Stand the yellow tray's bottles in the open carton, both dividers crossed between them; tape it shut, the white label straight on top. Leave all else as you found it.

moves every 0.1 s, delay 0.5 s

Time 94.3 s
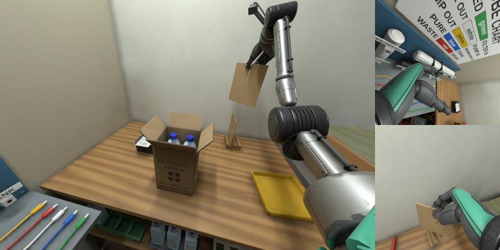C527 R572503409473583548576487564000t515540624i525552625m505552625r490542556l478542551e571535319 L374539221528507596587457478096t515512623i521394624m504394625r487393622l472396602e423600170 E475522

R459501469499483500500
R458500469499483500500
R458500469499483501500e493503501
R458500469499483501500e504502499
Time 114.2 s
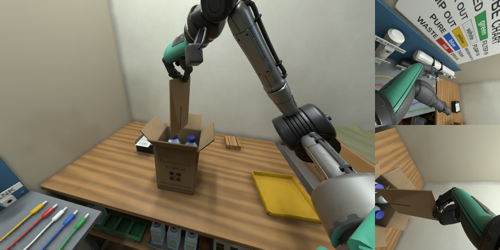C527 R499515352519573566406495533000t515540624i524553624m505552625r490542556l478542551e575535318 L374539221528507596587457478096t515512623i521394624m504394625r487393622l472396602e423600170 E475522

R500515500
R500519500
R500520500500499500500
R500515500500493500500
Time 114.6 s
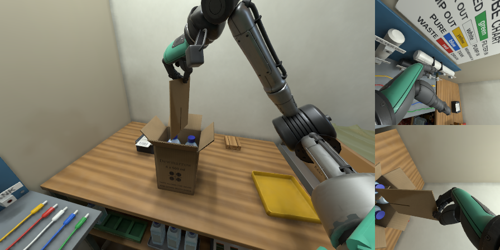C527 R499515352519573566406495533000t515540624i524553624m505552625r490542556l478542551e575535318 L374540221528507596587457478096t515512623i521394624m504394625r487393622l472396602e424600170 E475522

R500509500500487500500
R500507500500484500500
R500506500500485500500
R501503500500490500500
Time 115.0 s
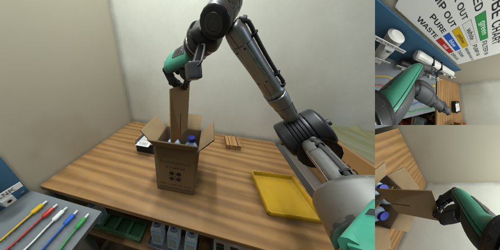C527 R499522352519573565406495533000t515540624i524553624m505552625r490542556l478542551e578539317 L374540221528507596587457478096t515512623i521394624m504394625r487393622l472396602e424600170 E475522

hold
R500500500
hold
hold
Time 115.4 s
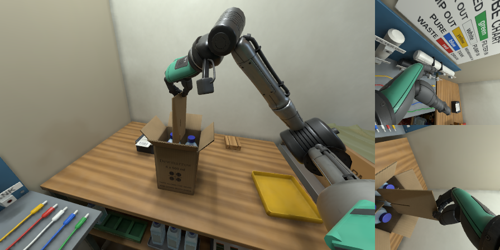C527 R499527352509573568402495518000t515540624i524553624m505552625r490542556l478542551e583543315 L374540221528507596587457478096t515512623i521394624m504394625r487393622l472396602e424600170 E475522

hold
R500504499
R500509499e509502496
R501513499e510503495
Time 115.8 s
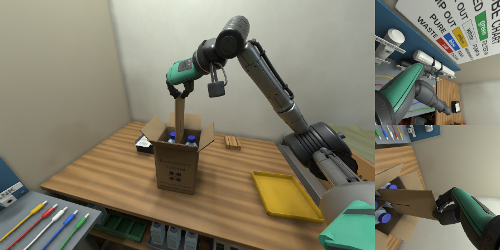C527 R499528352502573568401495509000t515540624i524553624m505552625r490542556l478542551e585545314 L374540221528507596587457478096t515512623i521394624m504394625r487393622l472396602e424600170 E475522

R501514500
R500519500
R500522500
R500525500
R500525500
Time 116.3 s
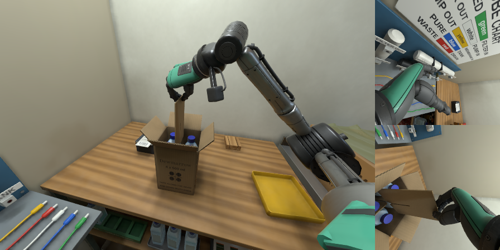C527 R499531352503573568401495509000t515540624i524553624m505552625r490542556l478542551e587545313 L374540221528507596587457478096t515512623i521394624m504394625r487393622l472396602e424600170 E475522

R500527500t502528486
R500530500
R500533500
R500535501
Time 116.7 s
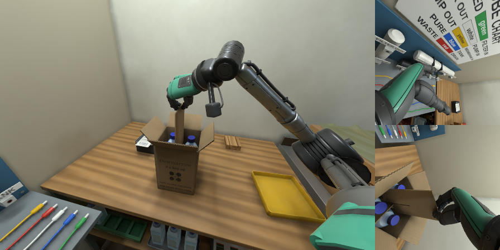C527 R499539352503573568401495509000t515540624i524553624m505552625r490542556l478542551e591548311 L374540221528507596587457478096t515512623i521394624m504394625r487393622l472396602e424600170 E475522

R500536501501500500500
R500535500
R500529500
R500523500
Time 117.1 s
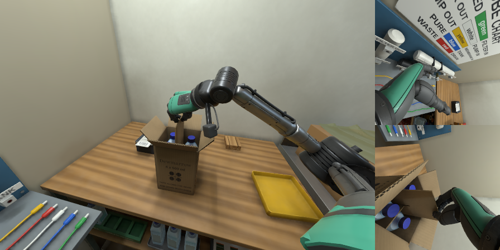C527 R499551352503573568401495509000t515540624i524553624m505552625r490542556l478542551e595552308 L374540221528507596587457478096t515512623i521394624m504394625r487393622l472396602e424600170 E475522

R500517500
R500512500
hold
hold
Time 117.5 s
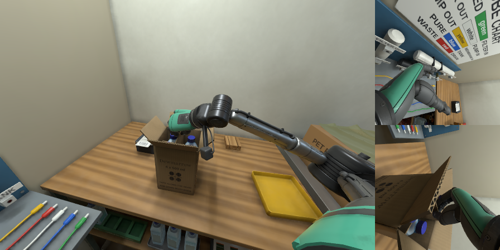C527 R499566352502573568401495509000t514540624i524552624m505552625r490542556l478542551e600556304 L374540221528507596587457478096t515512623i521394624m504394625r487393622l472396602e424600170 E475522

hold
R500501500t501515494i498494497m500492496
Rt500499500i500499500m500499500
Ri500501500m500501500
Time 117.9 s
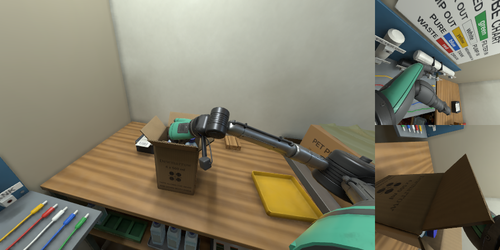C527 R499573352502573569401495509000t514540624i524552624m505552625r490542556l478542551e601557302 L374540221528507596587457478096t515512623i521394624m504394625r487393622l472396602e424600170 E475522

Rt500499500i500502500m500502500
Rt500499500i500503500m500503500
Rt500498500i501504500m500503500
Rt500495500i501508501m500506500r500500503l500499501
Ri500509501r500499504l500498505
Ri500510502r500497504l500499504
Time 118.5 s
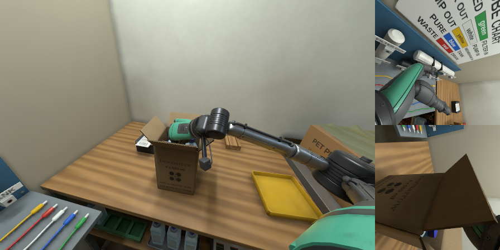C527 R499573352502573568401495509000t515538624i524553625m506553626r490542556l478542551e601558302 L374540221528507596587457478096t515512623i521394624m504394625r487393622l472396602e424600170 E475522

Ri500508501r500499505l500499503
Ri500506501l500500502
Rr500500504
Rr500500502l501500502
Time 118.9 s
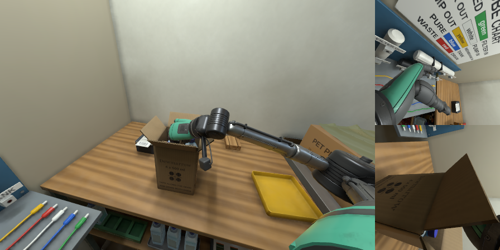C527 R499573352502573568401495509008t514535624i524557624m506558626r490542558l478541552e601558302 L374540221528507596587457478096t515512623i521394624m504394625r487393622l472396602e423600170 E475522

Ri501502501r500500502
Ri501501501l500500502
R500498500i501500501r500500501l500500502 L500498500
R500493499e500495499 L500494499e501494499
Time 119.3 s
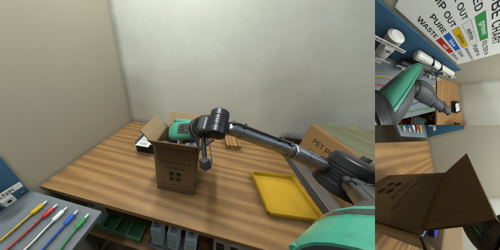C527 R499573352502573568401495509015t515533624i523564625m506560626r490541563l478540556e601558302 L374540221528507596587457478096t515512623i521394624m504394625r487393622l472396602e423600170 E475522

R500486499i501499500e499490498 L500488499e502488498
R500479500i500497499l501499500e499485497 L500481499501500500500e503481498
R501476499i500496499e498483497 L501477499e501478497
R501472500e497482497 L501472499e497475496
R500476500500500500500e498482497 L500475500e498476497
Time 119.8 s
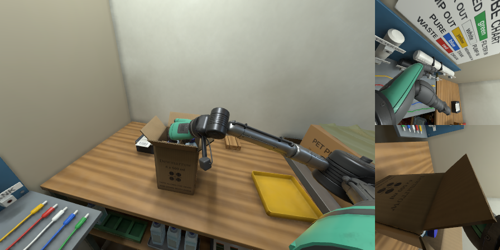C527 R499573352502573568401495509015t515532624i524565626m506560626r490541565l478540559e601557302 L374539221528507596587457478096t515512623i521394624m504394625r487393622l472396602e423600170 E475522

R499477501e498481497 L499477501e500477497
R500479500e499481497 L500479500e501478498
R500480500e499482497 L500480500e502479498
R500481500e499482497 L500480500e502479499
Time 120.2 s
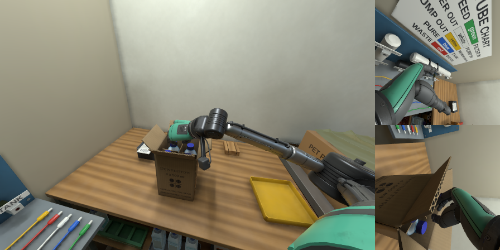C525 R497572355502573569401495509013t515532624i524562625m506560626r490540566l479539559e599561304 L373539223528506596587457477096t515512623i521394624m504394625r487393622l472396602e422602172 E475522

R500479500e499481497 L500479500e501478499
R500479500e499480497 L500479500e501478499
R500479500e499480498 L500478501e500478499
R500479501e499481498 L500479501e500478499
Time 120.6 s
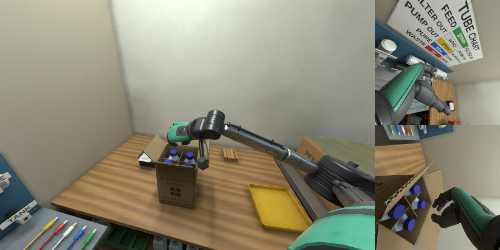C524 R496572358502573569401495508013t515532624i524561625m506560626r490540566l479539559e597563306 L372539226528506596587457477096t515512623i521394624m504394625r487393622l472396602e420602173 E475522

R500481501e499482498 L500481500e501479499
R500482500e499483498 L500482500e502480500
R500482500e499483498 L500481501e501480500
R500481500e499483498 L500480501499500500500e500479500
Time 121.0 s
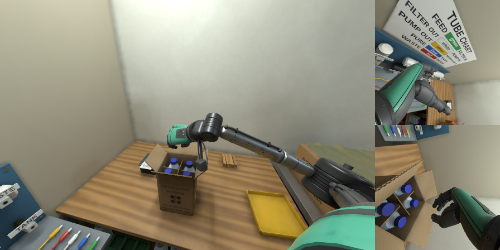C523 R495573360502573569400495508013t515532624i524561625m506560626r490540566l479539559e595565307 L370541228528506596587457477096t515512623i521394624m504394625r487393622l472396602e420603175 E475522

R500484500e499483498 L500483500e503480501
R500488500e500486497 L500488500e506485501
L500495500
R500500500499500500500
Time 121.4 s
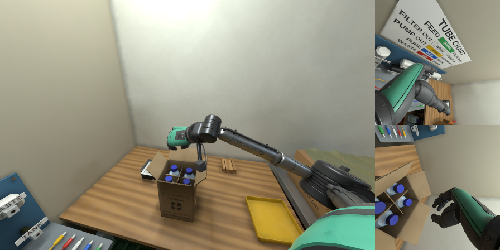C522 R494574362502573569401495508013t515532624i524561625m506560626r490540566l479539559e594567308 L370541230528506596587457477096t515512623i521394624m504394625r487393622l472396602e419603176 E475522

hold
hold
hold
hold
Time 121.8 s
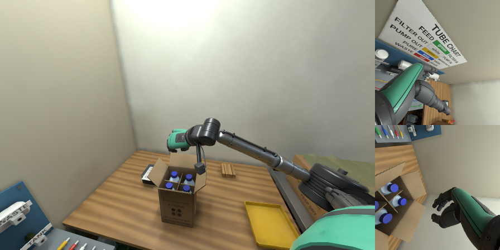C522 R493577363502573569400495508013t515532624i524561625m506560626r490540566l479539559e593568308 L369544231528507596587457478096t515512623i521394624m504394625r487393622l472396602e420604177 E475522

B501500495
B503501485
B505502471
B507502459
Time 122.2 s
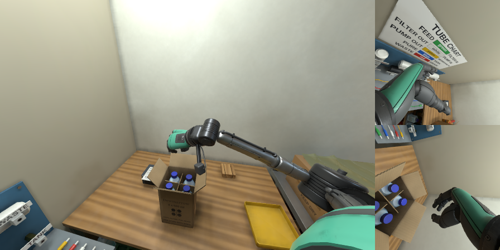C522 R493577363502573568400495508013t515532624i524561625m506560626r490540566l479539559e593568308 L369544231528507596587457478096t515512623i521394624m504394625r487393622l472396602e420603177 E475522

B508502448
B510503439
B511503431
B512503425
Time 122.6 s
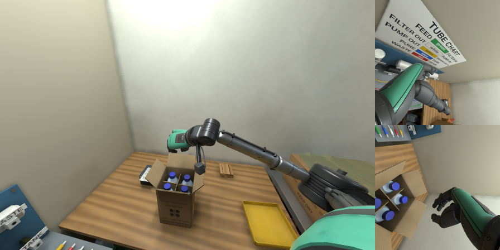C522 R493577363502573568401495509013t515532624i524561625m506561626r490540566l479539559e592568309 L369543231528507596587457478096t515512623i521394624m504394625r487393622l472396602e421603177 E475522

B513503422
B513504422
B513503423
B512503427
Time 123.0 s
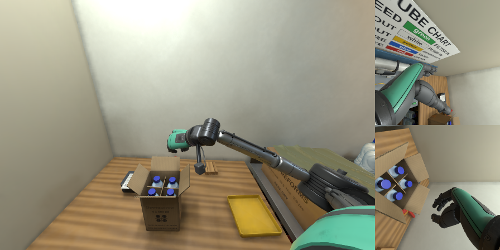C522 R493577363502573568400495509013t515532624i524561625m506561626r490540566l479539559e591568310 L369543231528507596587457478096t515512623i521394624m504394625r487393622l472396602e422603175 E475522

B511503434
B509503442
B508502452
B506502464
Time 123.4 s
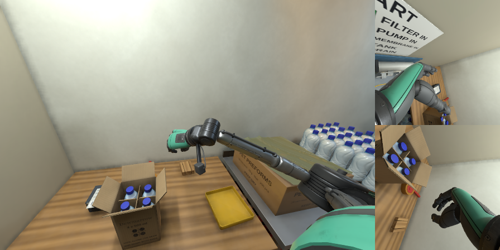C522 R493577363502573568400495508013t515532624i524561625m506561626r490540566l479539559e593568308 L369543231528507596587457478096t515512623i521394624m504394625r487393622l472396602e420603177 E475522

B504501477
B501500489
hold
hold
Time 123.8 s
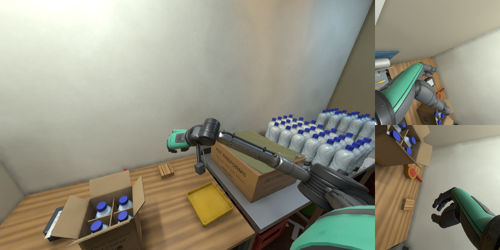C522 R493577363502573568400495508013t515532624i524561625m506561626r490540566l479539559e593568308 L369544231528507596587457478096t515512623i521394624m504394625r487393622l472396602e420603177 E475522

hold
hold
hold
hold
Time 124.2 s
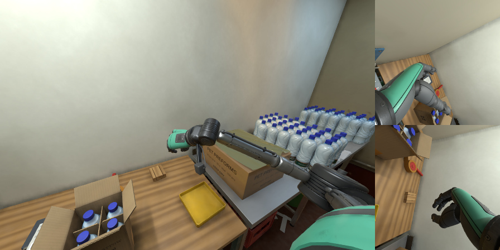C522 R493577363502573568400495508013t515532624i524561625m506560626r490540566l479539559e593568308 L369544231528507596587457478096t515512623i521394624m504394625r487393622l472396602e420603177 E475522

hold
hold
E501500
E515508
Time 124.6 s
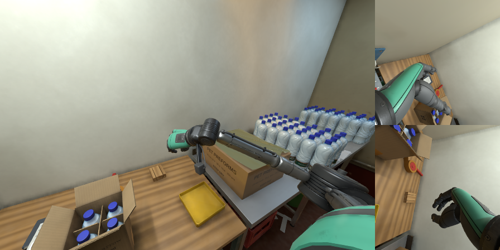C522 R493577363502573568400495508013t515532624i524561625m506560626r490540566l479539559e593568308 L369543231528507596587457478096t515512623i521394624m504394625r487393622l472396602e420603177 E475522

E544522
E578540
E607555
E622563
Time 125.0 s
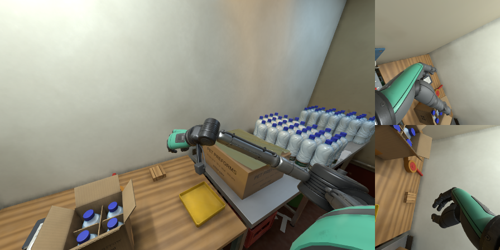C522 R493577363502573568400495508013t515532624i524561625m506560626r490540566l479539559e593568308 L369543231528507596587457478096t515512623i521394624m504394625r487393622l472396602e420603177 E475522

E619561
E597550
E563532
hold
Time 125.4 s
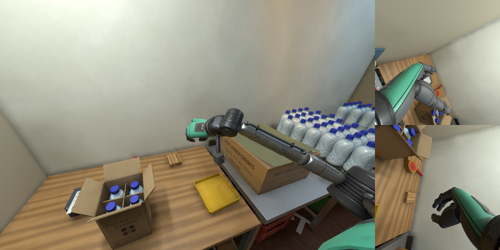C527 R521574362515573566404495528013t515532624i524561625m506560626r490540566l479539559e607565289 L373541257546507588581457461096t515512623i521394624m504394625r487393622l472396602e412601195 E487528

hold
hold
hold
hold
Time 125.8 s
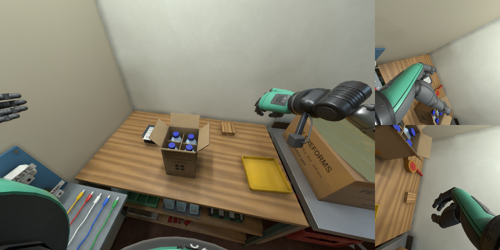C541 R581569341544573552428495569013t515532624i524561625m506560626r490540566l479539559e625560236 L402535316582507557554457428096t515512623i521394624m504394625r487393622l472396602e408595243 E514542

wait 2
Lt514491502i501494498m500497500
Lt545464498i502482491m500486497r499494498l499499499
Lt559434481i504473484m500477494r498484493l497496498
Lt542414461i505470477m500465485r496469483l493489492
Lt503418453i503480483m500469482r496475485l489481483
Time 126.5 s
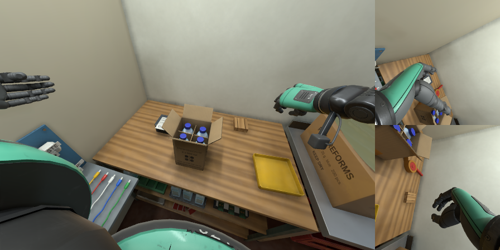C544 R590568336548573548433495574013t515532624i524561625m506561626r490540566l479539559e625559228 L409535324586507551549457424096t515512623i521394624m504394625r487393622l472396602e409594250 E518544

Lt481445467m501482487r497480484l492487488
Lt479473483i501495494m501490490r499490490l495493493
Lt489492496l498497496
R499500500t500498500i499503500m501503499 L502499500500500501500t494498500i501496496
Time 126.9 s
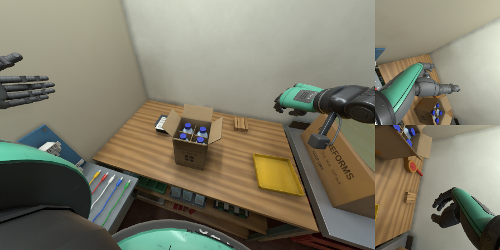C544 R590568336548573548433495574013t515532624i524561625m506561626r490540566l479539559e625559228 L409535324586507551549457424087t558481622i523379617m504380623r487387619l471396603e409594250 E518544

R490501502498496505500t500492500i499508500m501509499 L513491502499503506500t497499500l499498497
R480502505496491510500t500487500i500513500m500514500 L526481504498506513500
R475503507495488512500t501484500i500516500m500516500 L534476506497508516500i500497496
R474503508495487513500i500511500 L536478508497508517500i500496495
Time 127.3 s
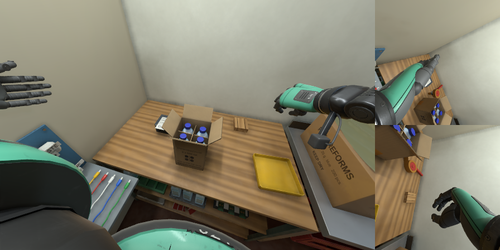C544 R590568336548573548433495574013t515532624i524561625m506560626r490540566l479539559e625559228 L409535324586507551549457424028t559398574i526361602m505349604r483356599l461380589e409594250 E518544

R474503507495488513500 L538488513499508517500i500498497
R474503507495488513500t500498500 L539501518502507516500i500497496
R473504507495488513500 L534517522505505512500
R474504507495488513500 L527530525507503508500i500498498
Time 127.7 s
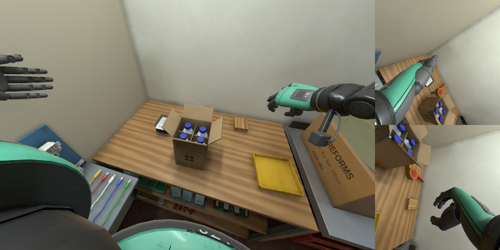C544 R584569337537579549428491569033t515523624i524571625m506571625r490540566l479539559e625560230 L416530325587518546549461422029t555396574i527358600m505347602r483355598l460378586e405591252 E518544

R474504507495488513500 L522538526508501506500i500498498
R474504507495488513500 L519541526508500505500i500498497
R474504508495488513500 L518542526508500504500i500498497e518519478
R474505508495488513500 L517542526508500503500e517516479
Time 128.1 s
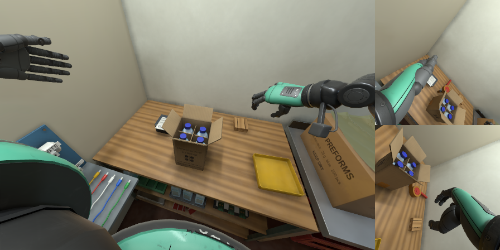C544 R571571340513587547419482556050t515514624i523579625m506579625r490540566l479539559e622562236 L432528330584539536548473417029t555396574i526358599m505347602r483355598l460378585e395580257 E518544

R475506508495488513500 L517542525508500503500i501498498
R476507507495488513500 L517543525508500504500
R479509507495489513500 L517543526508499504500i501498497
R482513506495489513500 L517543526508499504500i500499499
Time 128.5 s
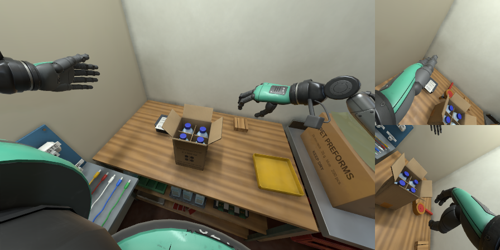C544 R559573343488591540415470543050t515514624i523579625m506580625r490540566l479539559e617567243 L441544341582543539548487413030t555396574i526357597m505347602r483355598l460378585e400586251 E518544

R489520504495488513500 L518543526508500504500i500501501
R496524503495488512500 L518543526508500504500
R499518501497493508500 L517543525509501504500i500501501
R500507500499497503500 L516542524510503505500i500501500
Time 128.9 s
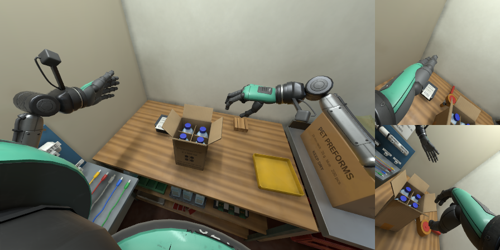C544 R548575345465589529415456531050t515514624i523579625m506580625r490540566l479539559e609571251 L449561352580543542547499412030t555396574i527355596m505347602r483355598l460378585e407592244 E518544

L512536518511507506500
L506528512511510507500
L501520506509510506500e454464515
L498512503507509505500
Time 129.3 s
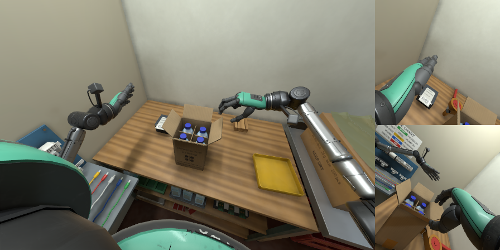C544 R543583347445582515420443521050t515514624i523579625m506580625r490540566l479539559e601575257 L457579363578542547546512412030t555396574i527356597m505347602r483355598l460378585e413597243 E518544

L499508502506508504500
L499506502504506503500
L498504501502503502500
hold
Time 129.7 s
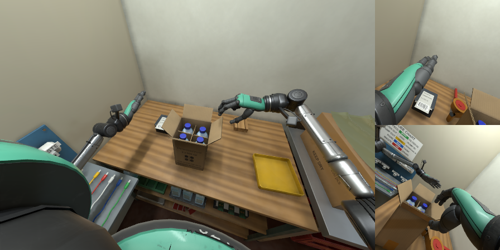C544 R543584346444582514420443520050t515514624i523579625m506580625r490540566l479539559e599576258 L461593370579542544534530411029t555396574i527357597m505347602r483355598l460378585e408593247 E518544

hold
hold
hold
L501503501503505503500
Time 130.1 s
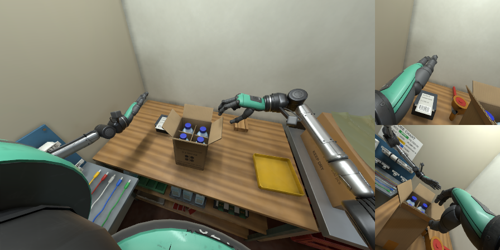C544 R543584346445582514420443520050t515514624i523579625m506580625r490540566l479539559e599576258 L461597370581544539523538410029t555396574i527357597m505347602r483355598l460378585e389570257 E518544

L500507501506509506500
L497508500508512507500
L495509499509514507500
R500500500 L494507497509515508500
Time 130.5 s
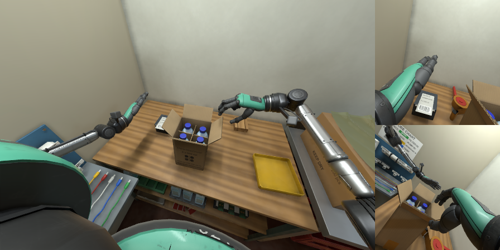C544 R543584346445582514420443520050t515514624i523579625m506580625r490540566l479539559e599576258 L461597370581544539522538410029t555396574i527357597m505347602r483355598l460378585e387566260 E518544

L494507496508515508500
L495508495508515508500
L495507496508515508500
L495506496508515508500
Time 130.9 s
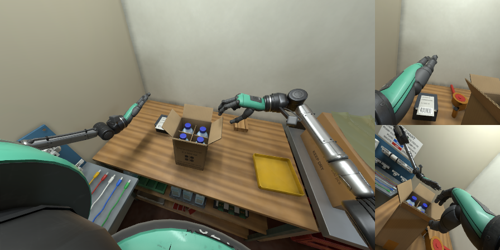C544 R543584346445582514420443520050t515514624i523579625m506580625r490540566l479539559e599576258 L461599370582546533510546412029t555396574i527357597m505347602r483355598l460378585e384552270 E518544

L496506495508515508500
L496506495508515508500
L495505495508515508500
L495505494508515508500
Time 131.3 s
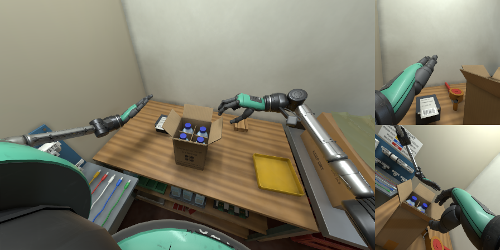C544 R543584347445582514420443520050t515514624i523579625m506580625r490540566l479539559e599576258 L458603368583553519482558420029t555396574i527357597m505347602r483355598l460378585e386551274 E518544

L495505494508515508500
L495505495508515508500
L495505494507515508500
L496504494507515508500
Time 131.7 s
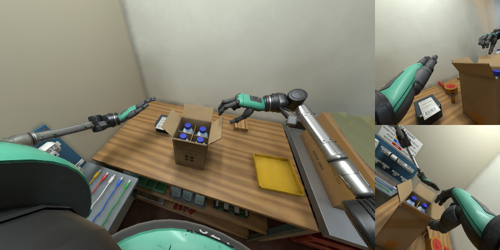C544 R543584347445582514420443520050t515514624i523579625m506580625r490540566l479539559e599576258 L456606365579560508459563434029t555396574i527357597m505347602r483355598l460378585e388554277 E518544

L496504494508515508500
L496504494508515508500
L496504494508515508500
L496504494508515508500
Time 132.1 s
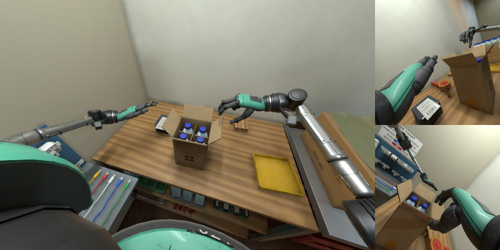C544 R543584347445582514420443520050t515514624i523579625m506580625r490540566l479539559e599576258 L454609362572569499439564454029t555396574i527357597m505347602r483355598l460378585e390557280 E518544

L496505494508515508500
L496505494508515508500
L497504494508515508500
L497504493508515508500
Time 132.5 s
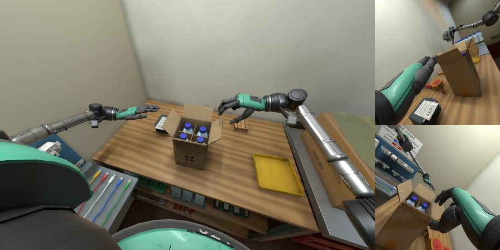C544 R543584347445582514420443520050t515514624i523579625m506580625r490540566l479539559e599576258 L452611360563577492423560477029t555396574i527357597m505347602r483355598l460378585e393559284 E518544

L496504493507515508500
L497503495505511506500
hold
L500500499501501501500
